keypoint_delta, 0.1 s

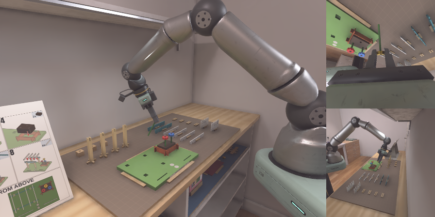R -32 272 803, 43 90 4, -11 0 99, 20. Base. Camera 1202, 0 27 96, 100 0 0

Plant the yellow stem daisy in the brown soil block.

R493504461547471511548471502 B500500500
